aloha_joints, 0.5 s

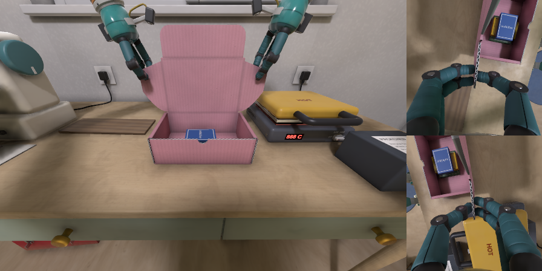R joints 99 59 -68 82 -77 79 -128, 580 -146 943, 3 30 -95, 99 -13 -1, 0, tips 0 -9 145, 12 6 146, -12 6 146. L joints 87 54 -50 82 -88 88 -128, 581 149 927, 3 -31 -95, -99 -12 1, 0, tips 0 9 129, 12 -6 130, -12 -6 130. Torso joints 431. Base. Head 0 31. Camera 193 0 989, 85 0 -52, 0 -100 0
[1.526, 0.944, -0.876, 1.425, -1.535, 1.531, -2.239, 0.00, 0.000, 0.009, 0.129, 0.012, -0.006, 0.130, -0.012, -0.006, 0.130, 1.724, 1.029, -1.179, 1.435, -1.344, 1.384, -2.238, 0.00, 0.000, -0.009, 0.145, 0.012, 0.006, 0.146, -0.012, 0.006, 0.146, 0.431, 0.000, 0.000, 0.000, 0.002, 0.548]

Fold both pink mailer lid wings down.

[1.481, 1.028, -0.882, 1.710, -1.683, 1.443, -1.581, 0.00, 0.000, 0.001, 0.123, 0.012, 0.003, 0.126, -0.012, 0.001, 0.125, 1.746, 1.129, -1.237, 1.726, -1.502, 1.249, -1.544, 0.00, 0.000, 0.007, 0.138, 0.012, -0.004, 0.141, -0.012, -0.008, 0.140, 0.431, 0.000, 0.000, 0.000, 0.002, 0.548]
